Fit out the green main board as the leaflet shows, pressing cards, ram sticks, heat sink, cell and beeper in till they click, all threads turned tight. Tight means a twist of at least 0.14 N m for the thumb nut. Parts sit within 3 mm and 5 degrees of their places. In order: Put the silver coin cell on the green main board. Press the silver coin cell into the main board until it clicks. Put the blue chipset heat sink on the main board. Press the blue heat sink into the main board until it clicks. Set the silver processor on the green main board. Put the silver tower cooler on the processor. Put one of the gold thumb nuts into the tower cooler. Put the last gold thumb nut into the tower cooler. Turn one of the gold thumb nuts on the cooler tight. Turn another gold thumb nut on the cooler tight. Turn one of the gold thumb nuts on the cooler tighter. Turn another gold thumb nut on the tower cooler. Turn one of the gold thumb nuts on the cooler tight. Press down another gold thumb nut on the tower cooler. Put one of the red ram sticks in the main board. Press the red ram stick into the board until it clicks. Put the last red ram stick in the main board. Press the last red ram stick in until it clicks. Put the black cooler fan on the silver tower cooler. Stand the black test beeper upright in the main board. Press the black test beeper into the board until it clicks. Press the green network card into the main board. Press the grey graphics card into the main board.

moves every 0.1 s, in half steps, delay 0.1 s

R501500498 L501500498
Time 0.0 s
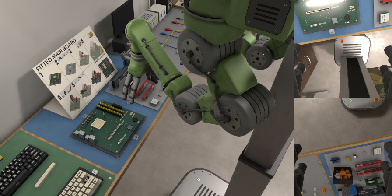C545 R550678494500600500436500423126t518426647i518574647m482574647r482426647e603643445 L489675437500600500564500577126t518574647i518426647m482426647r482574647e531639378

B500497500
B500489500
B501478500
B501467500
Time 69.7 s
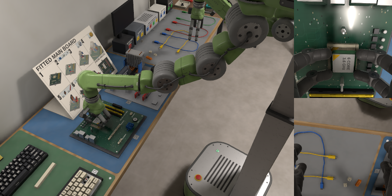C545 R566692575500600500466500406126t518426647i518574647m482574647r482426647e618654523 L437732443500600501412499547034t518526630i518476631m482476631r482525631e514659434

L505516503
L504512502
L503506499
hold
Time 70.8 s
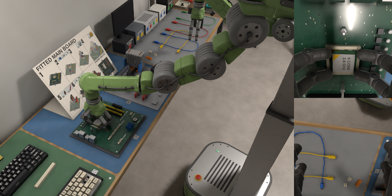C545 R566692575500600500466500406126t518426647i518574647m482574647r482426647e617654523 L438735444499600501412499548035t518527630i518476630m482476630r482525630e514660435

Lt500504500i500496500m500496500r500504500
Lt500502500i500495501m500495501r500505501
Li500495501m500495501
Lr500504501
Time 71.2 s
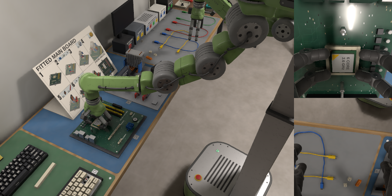C545 R566692575500600500466500406126t518426647i518574647m482574647r482426647e618654523 L438735444499600501412499548041t518530630i518473630m482473630r482528630e514660434

L504502500
Li500497501m500497501r500503501
hold
Lr500499500
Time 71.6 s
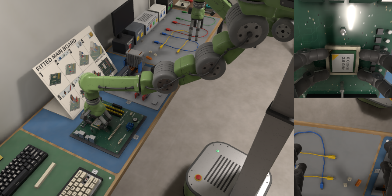C545 R566692575500600500466500406126t518426647i518574647m482574647r482426647e618654523 L437735444499600501412499548043t518530630i518471630m482471630r482531631e514660435

Li500498502m500498502
hold
L505498498
L505490498
L505480503t500501500i500498501m500497501r500501500
L506466510i500499500m500499500
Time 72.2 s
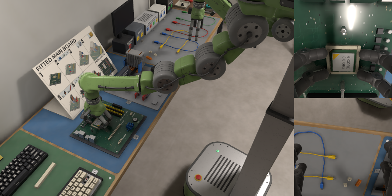C545 R566692575500600500466500406126t518426647i518574647m482574647r482426647e618654523 L438733444499600501412499548044t518530630i518469632m482469632r482530631e515660435

L510464520t500503501i500498500m500498500r500503501
L514464531
L520470541501498498500t500504504i500496504m500496504r500505504
L523470549t500504505i500496504
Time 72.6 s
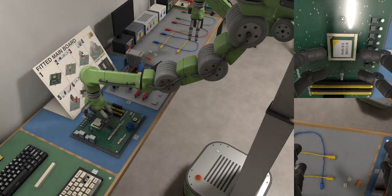C545 R566692575500600500466500406126t518426647i518574647m482574647r482426647e618654523 L440727449499600501412499548048t518532631i518468632m482468632r482532632e517660437

L526470557t500504506i500495507m500495507r500505507
L528468562t500504506i500496505m500496505
L528468567500498500500i500497505m500497505r500503505
L531468570t500504506i500496505m500496505r500503505
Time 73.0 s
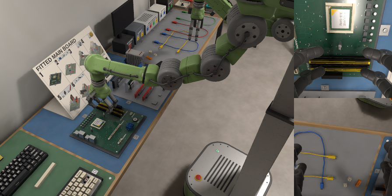C545 R566692575500600500466500406126t518426647i518574647m482574647r482426647e618654523 L446720463499600501412499547061t518538639i518461640m482461640r482539639e521661442

L533468575t500502503r500503504
L534468578t500504506i500496506m500496506r500505506
L535466581501498498500t500502503i500498504m500498504r500503504
L535466581t500506503i500495503m500495503r500505503
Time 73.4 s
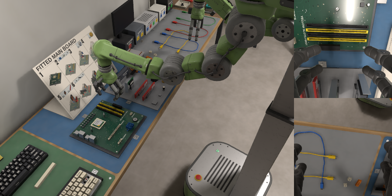C545 R566692575500600500466500406126t518426647i518574647m482574647r482426647e618654523 L452713480499600501411499546070t518542646i518456646m482456646r482544646e523659449

L536468583t500504501i500498501m500498501r500502501
L536468586t500507501i500494500m500494500r500505500
L536468586500498500500i500496500m500496500
L537470584t500506500i500494500m500494500r500506500
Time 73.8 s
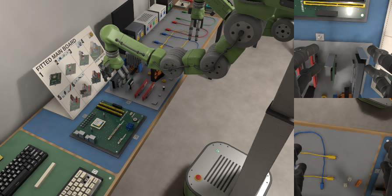C545 R566692575500600500466500406126t518426647i518574647m482574647r482426647e618654523 L460707499500600501411499545082t518549647i518451647m482451647r482548647e525656458

L536472583
L536476582501500498500t500506500i500494500m500494500r500506500
L536478582501498498500t500503500i500496500m500496500r500504500
L534480578t500506500i500494500m500494500r500506500
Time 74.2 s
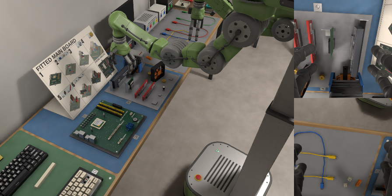C545 R566692575500600500466500406126t518426647i518574647m482574647r482426647e618654523 L467701517500600500410500544093t518555647i518446647m482446647r482554647e526652468

L533482575t500502500i500497500m500497500r500503500
L532484573t500506500i500494500m500494500r500506500
L530488567t500503500i500497500m500497500r500503500
L528492562500498500500t500506500i500493500m500493500r500507500
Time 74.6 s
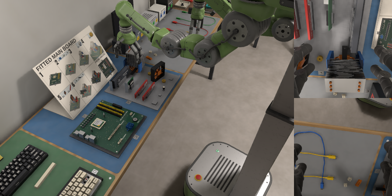C545 R566692575500600500466500406126t518426647i518574647m482574647r482426647e618654523 L473699531500600500410500544102t518559647i518441647m482441647r482559647e526646477

L525498559t500503500i500497500m500497500r500503500
L524502556t500505500i500495500m500495500r500505500
L521506548
L519506535
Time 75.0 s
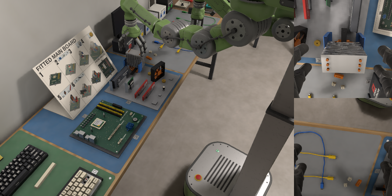C545 R566692575500600500466500406126t518426647i518574647m482574647r482426647e618654523 L478699544501600499410501543113t518565647i518436647m482436647r482564647e527640486

L511504519
L506500505
hold
L500496496502498501500
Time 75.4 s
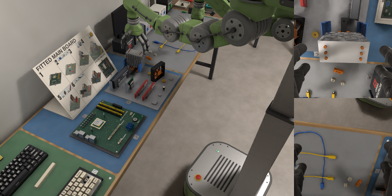C545 R566692575500600500466500406126t518426647i518574647m482574647r482426647e618654523 L480700549500600500410501543116t518566647i518434647m482434647r482566647e527639487

hold
hold
L502512496
L500526496
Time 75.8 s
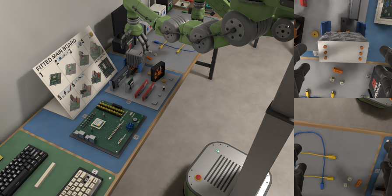C545 R566692575500600500466500406126t518426647i518574647m482574647r482426647e618654523 L480700548500600500409500542116t518566647i518434647m482434647r482566647e527639487

L500536496
L499540497
L500536496
L502524496
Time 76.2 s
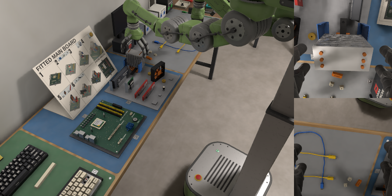C545 R566692575500600500466500406126t518426647i518574647m482574647r482426647e618654523 L479709548500600500409500542116t518566647i518434647m482434647r482566647e527640487

L502510496
hold
hold
Lt500497500i500502500m500501500r500498500
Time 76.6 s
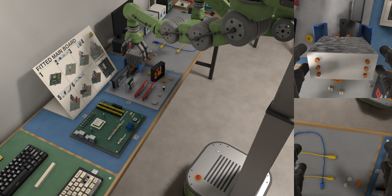C545 R566692575500600500466500406126t518426647i518574647m482574647r482426647e618654523 L479711548500600500409500542116t518566647i518434647m482434647r482566647e527640487

Lt500491500i500507500m500507500r500492500
Lt500488500i500511500m500511500r500489500
Li500511500m500510500r500489500
Lt500494500i500511500m500510500r500489500
Lt500496500i500511500m500511500r500490500
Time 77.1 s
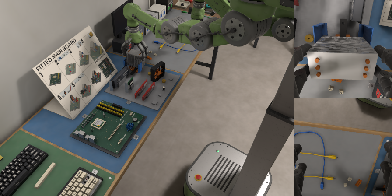C545 R566692575500600500466500406126t518426647i518574647m482574647r482426647e618654523 L479711548500600500409500542094t518554647i518445647m482444647r482554647e527640487

Lt500505500i500501500m500501500r500499500
Lt500488501i500526499m500526499r500473499
Lt500467497i500551489m500551490r500447488
Lt500453491i500568476m500568476r500431475
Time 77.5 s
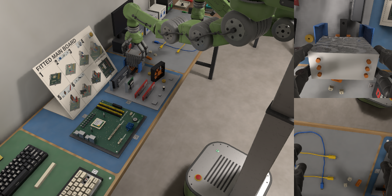C545 R566692575500600500466500406126t518426647i518574647m482574647r482426647e618654523 L479711548500600500409500542090t518554647i518448647m482448647r482553647e527640487

L502496496
L502490496
L502478496
L501458498
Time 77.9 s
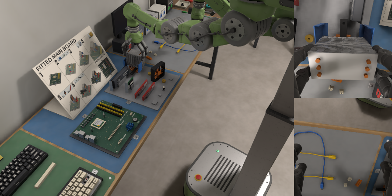C545 R566692575500600500466500406126t518426647i518574647m482574647r482426647e618654523 L479710548500600500409500542088t518552647i518449647m482448647r482552647e527640487

L502442496
L504442497
L504454495
L502474496
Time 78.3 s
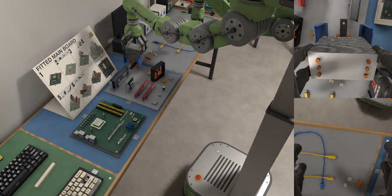C545 R566692575500600500466500406126t518426647i518574647m482574647r482426647e618654523 L479699548500600501409500542088t518552647i518448647m482448647r482552647e527639487

L502490496
hold
hold
hold
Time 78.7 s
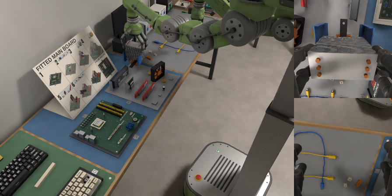C545 R566692575500600500466500406126t518426647i518574647m482574647r482426647e618654523 L479698548500600500409500542088t518552647i518448647m482448647r482552647e527638487

hold
L503496495
L503496493
hold
L502494496
hold
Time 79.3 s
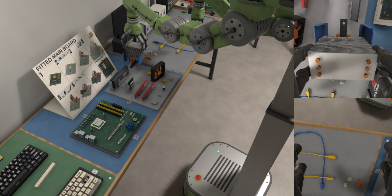C545 R566692575500600500466500406126t518426647i518574647m482574647r482426647e618654523 L479698548500600500409500542088t518552647i518448647m482448647r482552647e527639487

hold
L501490494500496500500
L499482488500490500500
L495472478500480500500
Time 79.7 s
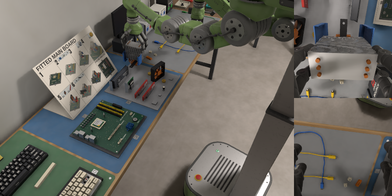C545 R566692575500600500466500406126t518426647i518574647m482574647r482426647e618654523 L479697547500600500408500540088t518552647i518448647m482448647r482552647e527639486

L490466466502468501500
L486466456500456500500
L484470446500448500500
L480474440500444500500
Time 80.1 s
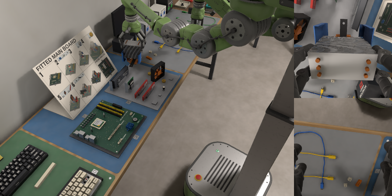C545 R566692575500600500466500406126t518426647i518574647m482574647r482426647e618654523 L476691540500600501401500515088t518552647i518448647m482448647r482552647e527642481

L476478435498442499500
L475480432498442499500
L475484428500442500500
L474486425500442500500
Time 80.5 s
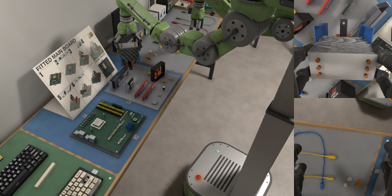C545 R566692575500600500466500406126t518426647i518574647m482574647r482426647e618654523 L471687527500600501404500472088t518552647i518448647m482448647r482552647e525646473

L473488423499442497500
L471490422499442497500e488500465
L471492422498442499500
L471492422500442500500
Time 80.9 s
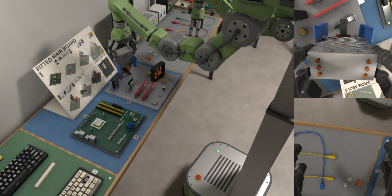C545 R566692575500600500466500406126t518426647i518574647m482574647r482426647e618654523 L464685509500600501428501430088t518552647i518448647m482448647r482552647e523648465

L472494420500442500500
L471494422498444499500
L473496423498444499500
L473498423500442500500
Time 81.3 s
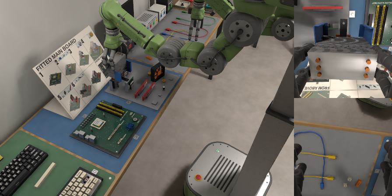C545 R566692575500600500466500406126t518426647i518574647m482574647r482426647e618654523 L458685494500600501459501409088t518552647i518448647m482448647r482552647e521650457

L472498420500442500500
L473500423498444499500
L472502424498444499500
L474504425499444502500
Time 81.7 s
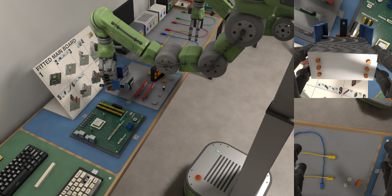C545 R566692575500600500466500406126t518426647i518574647m482574647r482426647e618654523 L450686475500600501506501400088t518552647i518448647m482448647r482552647e518651449

L474504425499442502500
L475506428500442500500
L475508431500444500500
L477512436500444500500
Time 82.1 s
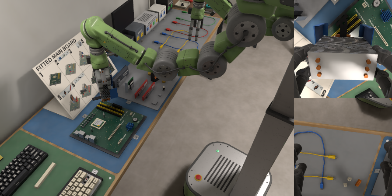C545 R566692575500600500466500406126t518426647i518574647m482574647r482426647e618654523 L444689460500600501548501412088t518552647i518448647m482448647r482552647e514654442

L478512439499444502500
L481518442499444502500
L486526451500446500500
L488532461500456500500
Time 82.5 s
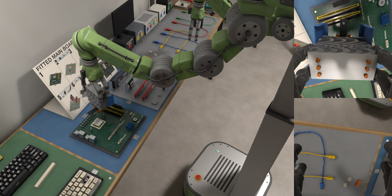C545 R566692575500600500466500406126t518426647i518574647m482574647r482426647e618654523 L439694448500600501579500439088t518552647i518448647m482448647r482552647e512657437

L491534472499468502500
L497528483499480502500
L503518495500490500500
hold
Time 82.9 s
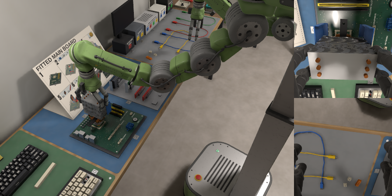C545 R566692575500600500466500406126t518426647i518574647m482574647r482426647e618654523 L437701443500600500588500453088t518552647i518448647m482448647r482552647e512659435

L504498500
hold
hold
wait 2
L505494503
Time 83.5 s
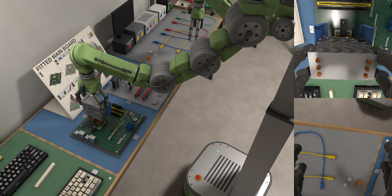C545 R566692575500600500466500406126t518426647i518574647m482574647r482426647e618654523 L438701443500600501589500454088t518552647i518448647m482448647r482552647e512660435

L505494504
hold
hold
hold
L503500499
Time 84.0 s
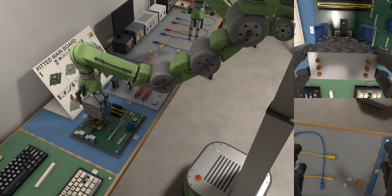C545 R566692575500600500466500406126t518426647i518574647m482574647r482426647e618654523 L438701444500600501589500453088t518552647i518448647m482448647r482552647e512660435

L503508499
L503514499499500502500
L504516500
L504514500
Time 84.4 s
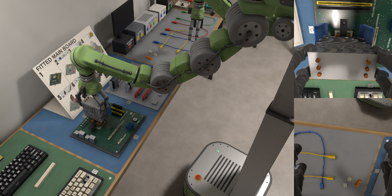C545 R566692575500600500466500406126t518426647i518574647m482574647r482426647e618654523 L438705444499600500588500453088t518552647i518448647m482448647r482552647e513661435

L504508500
hold
hold
hold
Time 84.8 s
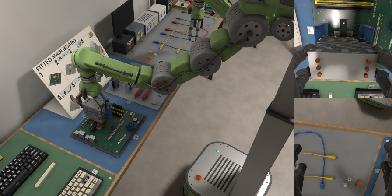C545 R566692575500600500466500406126t518426647i518574647m482574647r482426647e618654523 L438706444499600500589501453088t518552647i518448647m482448647r482552646e513661435

L502502501t500465496i500554487m500554487r500446487
Lt500488501i500520500m500519500r500480500
Lt500501500i500499500m500499500r500500501
Lt500501500i500499500m500499500r500501500
Lt500502500i500499500m500499500r500501500
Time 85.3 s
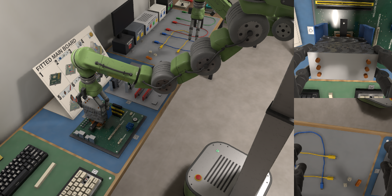C545 R566692575500600500466500406126t518426647i518574647m482574647r482426647e618654523 L438706444500600500589500453093t518554647i518446647m482445647r482554647e513661435

Lt500502500i500499500m500499500r500502500
Lt500506499i500495500m500495500r500505500
Lt500509499i500490500m500490500r500510500
Lt500506500i500492500m500492500r500507500
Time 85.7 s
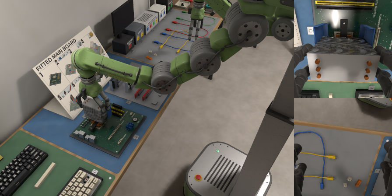C545 R566692575500600500466500406126t518426647i518574647m482574647r482426647e618654523 L438707444499600500588501453103t518560646i518441647m482441647r482559647e513661435

Li500496500m500497500
hold
hold
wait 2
L504486500
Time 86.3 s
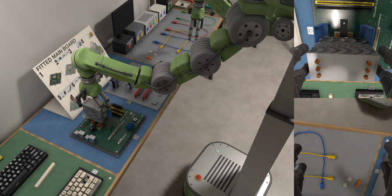C545 R566692575500600500466500406126t518426647i518574647m482574647r482426647e618654523 L438707444499600500589501453110t518563647i518437647m482438647r482563647e513661435

L504474500
L505460503500502500500t500495501i500506501m500506501r500494501
L509452504500504500500t500498500i500501500m500501500r500499500
L515452510500510500500t500495500i500507501m500507501r500493501
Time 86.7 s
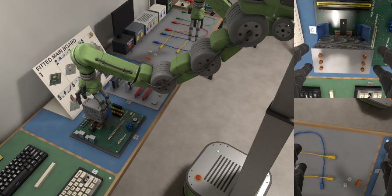C545 R566692575500600500466500406126t518426647i518574647m482574647r482426647e618654523 L438699444499600500588501452104t518560647i518440647m482441647r482560647e512660435

L522460515500520500500t500485501i500521501m500521501r500478501
L529474523501532498500t500498499i500502499m500502499r500498499
L534484527499542497500t500491500i500514500m500514500r500486500
L535490532498552499500t500506499i500493499m500492499r500508499
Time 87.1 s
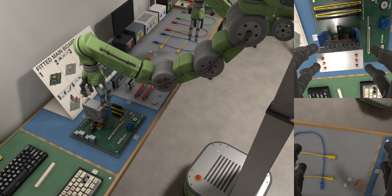C545 R566692575500600500466500406126t518426647i518574647m482574647r482426647e618654523 L444693449500600500572500431083t518551647i518452648m482452648r482548648e515659437

L535492534500558500500t500501500i500504499m500503499r500497499
L534496536501562498500t500502500i500494499m500494499r500506499
L534498536501564498500t500497499i500499499m500499499r500501499
L533500538500564500500
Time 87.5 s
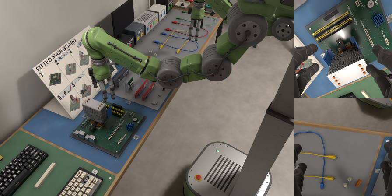C545 R566692575500600500466500406126t518426647i518574647m482574647r482426647e618654523 L450693456500600500538500408088t518553647i518449647m482449647r482551647e521658440

L532502540500564500500t500496500i500502500m500502500r500498500
L533504542500564500500t500493500i500508500m500508500r500492500
L532504544500562500500t500498500i500502500m500502500r500498500
L532506544500562500500t500495500i500508500m500508500r500492500
